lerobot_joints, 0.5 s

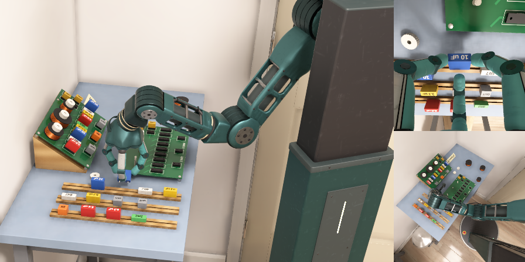R joints -91 27 94 -31 -94 -136, 126 473 49, -1 1 -100, -80 -60 0, 32, tips 0 -27 152, 23 14 152, -17 10 150. Torso joints 678. Base. Camera -1089 795 949, 79 -33 -52, -35 -93 7
{"j1.pos": -91.2, "j2.pos": 27.1, "j3.pos": 94.1, "j4.pos": -31.2, "j5.pos": -94.1, "j6.pos": -135.7, "grip.pos": 22, "thumb_x.pos": 0.0, "thumb_y.pos": -26.7, "thumb_z.pos": 152.0, "index_x.pos": 23.4, "index_y.pos": 13.5, "index_z.pos": 152.2, "middle_x.pos": -17.1, "middle_y.pos": 9.9, "middle_z.pos": 150.0, "t1.pos": 677.6, "forward.pos": 0.0, "left.pos": 0.0, "turn_left.pos": 0.0}

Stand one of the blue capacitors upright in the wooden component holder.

{"j1.pos": -92.1, "j2.pos": 26.6, "j3.pos": 89.6, "j4.pos": -34.1, "j5.pos": -91.5, "j6.pos": -132.4, "grip.pos": 13, "thumb_x.pos": 0.0, "thumb_y.pos": -22.8, "thumb_z.pos": 150.9, "index_x.pos": 19.4, "index_y.pos": 11.5, "index_z.pos": 150.2, "middle_x.pos": -19.0, "middle_y.pos": 11.1, "middle_z.pos": 150.6, "t1.pos": 677.6, "forward.pos": 0.0, "left.pos": 0.0, "turn_left.pos": 0.0}
